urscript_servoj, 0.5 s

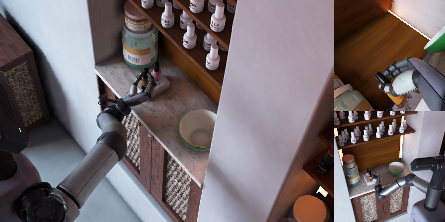R joints 90 -15 40 64 -2 94 50, 620 138 105, 76 55 35, 51 -84 20, 13, tips 12 25 105, 20 52 105, 5 49 105, -8 36 47. Torso joints 782. Camera -75 -774 1587, 37 42 -83, 78 -63 3
servoj([1.5652, -0.2580, 0.6901, 1.1189, -0.0332, 1.6483, 0.8715])
rq_move(214)
set_thumb([0.012, 0.025, 0.105])
set_index([0.020, 0.052, 0.105])
set_middle([0.005, 0.049, 0.105])
set_ring([-0.008, 0.036, 0.047])
set_torso([0.782])

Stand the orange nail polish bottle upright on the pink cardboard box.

servoj([1.5339, -0.2595, 0.6733, 1.0926, -0.0442, 1.6469, 0.8875])
rq_move(254)
set_thumb([0.015, 0.041, 0.100])
set_index([0.019, 0.045, 0.102])
set_middle([0.004, 0.041, 0.101])
